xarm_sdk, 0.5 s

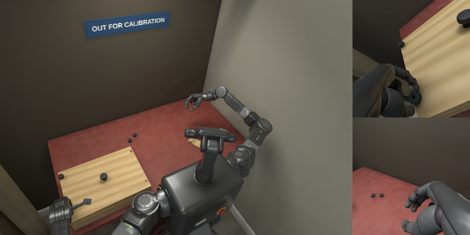R 521 -293 1093, -10 64 -76, 96 25 9, 22, tips 15 28 125, 24 66 125, 6 66 126, -10 41 66, -21 39 60. L 258 497 962, 1 -1 -100, -100 -9 -1, 10, tips 1 -29 124, 28 -63 125, 7 -45 69, -10 -42 62, -22 -41 55. Base. Camera -318 369 2026, 59 -41 -69, -49 -87 9
right.set_servo_cartesian([520.9, -293.2, 1092.7, 173.4, -40.0, 109.0])
right.set_gripper_position(197)
right.move_thumb(15.0, 28.5, 124.8)
right.move_index(24.1, 65.6, 125.5)
right.move_middle(6.4, 65.9, 125.6)
right.move_ring(-9.9, 40.6, 66.0)
right.move_little(-21.4, 39.2, 59.8)
left.set_servo_cartesian([258.4, 497.5, 961.6, -179.7, -0.3, -85.1])
left.set_gripper_position(92)
left.move_thumb(0.9, -28.6, 124.2)
left.move_index(28.5, -63.3, 125.0)
left.move_middle(7.0, -44.6, 68.9)
left.move_ring(-9.6, -41.9, 61.7)
left.move_little(-21.9, -40.7, 55.5)
base.move(0.0, 0.0, 0.0)

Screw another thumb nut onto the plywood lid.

right.set_servo_cartesian([520.9, -293.5, 1092.6, 173.4, -40.0, 109.0])
right.set_gripper_position(196)
right.move_thumb(14.9, 28.1, 123.9)
right.move_index(24.1, 65.5, 125.5)
right.move_middle(6.5, 66.0, 125.0)
right.move_ring(-9.9, 40.4, 65.4)
right.move_little(-20.8, 39.4, 59.0)
left.set_servo_cartesian([258.5, 497.2, 961.8, -179.6, -0.3, -85.1])
left.set_gripper_position(0)
left.move_thumb(15.7, -39.0, 121.1)
left.move_index(16.4, -52.3, 121.9)
left.move_middle(7.0, -44.7, 68.3)
left.move_ring(-9.6, -41.9, 61.8)
left.move_little(-21.7, -40.8, 55.5)
base.move(0.1, -0.1, 0.0)
